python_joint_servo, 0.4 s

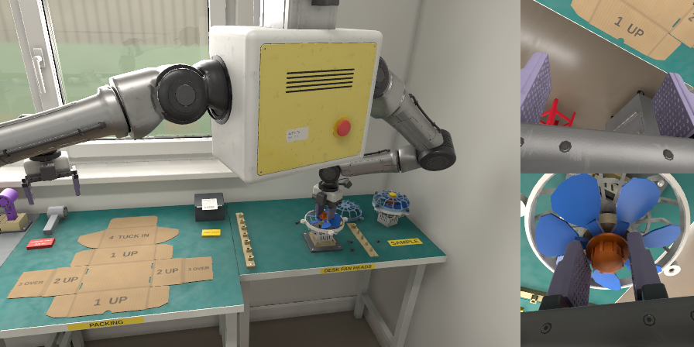R joints -19 56 -29 121 34 -73 117, 228 -341 887, 0 0 -100, -96 -27 0, 36. L joints -8 79 -6 117 74 -83 27, 360 480 1099, 0 0 -100, 0 -100 0, 94. Torso joints 543. Base. Camera -605 426 1540, 79 -46 -41, -49 -87 3
right.servo_j([-0.327, 0.975, -0.500, 2.107, 0.592, -1.273, 2.049])
right.gripper.move(0.036)
left.servo_j([-0.139, 1.374, -0.098, 2.035, 1.287, -1.449, 0.478])
left.gripper.move(0.094)
torso.move(0.543)
base.move(0.000, 0.000, 0.000)

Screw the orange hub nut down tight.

right.servo_j([-0.167, 1.090, -0.737, 2.105, 0.622, -1.181, 1.286])
